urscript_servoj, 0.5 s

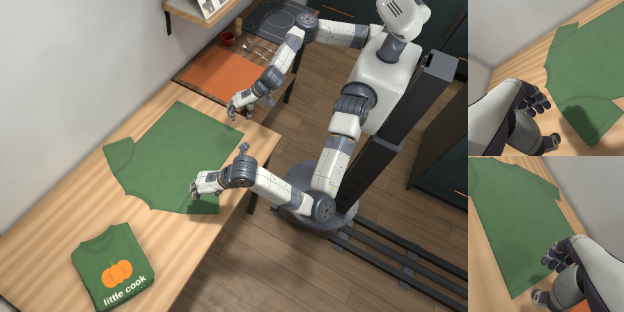R joints 90 -18 -93 79 -123 70 -113, 443 292 918, 0 0 -100, 80 60 0, 41, tips 15 19 125, 21 75 125, 4 75 125, -12 76 122, -28 78 109. L joints -20 57 63 99 63 -93 -6, 346 665 968, -1 0 -100, -95 -30 1, 41, tips 15 -19 124, 21 -75 125, 4 -75 126, -12 -76 122, -28 -78 109. Torso joints 630. Base. Camera 71 1080 1917, 24 -51 -83, -85 -52 7
servoj([1.5761, -0.3080, -1.6274, 1.3859, -2.1410, 1.2174, -1.9674]) # right
rq_move(145) # right
set_thumb([0.015, 0.019, 0.125]) # right
set_index([0.021, 0.075, 0.125]) # right
set_middle([0.004, 0.075, 0.125]) # right
set_ring([-0.012, 0.076, 0.122]) # right
set_little([-0.028, 0.078, 0.109]) # right
servoj([-0.3405, 1.0021, 1.1060, 1.7325, 1.0973, -1.6226, -0.1131]) # left
rq_move(146) # left
set_thumb([0.015, -0.019, 0.124]) # left
set_index([0.021, -0.075, 0.125]) # left
set_middle([0.004, -0.075, 0.126]) # left
set_ring([-0.012, -0.076, 0.122]) # left
set_little([-0.028, -0.078, 0.109]) # left
set_torso([0.630])
set_base([0.000, 0.000, 0.0000])

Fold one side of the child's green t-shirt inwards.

servoj([1.4173, -0.3068, -1.6181, 1.3365, -2.2503, 1.1606, -2.1103]) # right
set_thumb([0.015, 0.018, 0.125]) # right
set_little([-0.028, 0.077, 0.109]) # right
servoj([-0.3564, 0.9022, 1.0149, 1.6567, 1.2327, -1.5216, -0.4836]) # left
rq_move(145) # left
set_middle([0.004, -0.075, 0.125]) # left
set_little([-0.028, -0.077, 0.109]) # left
set_torso([0.632])
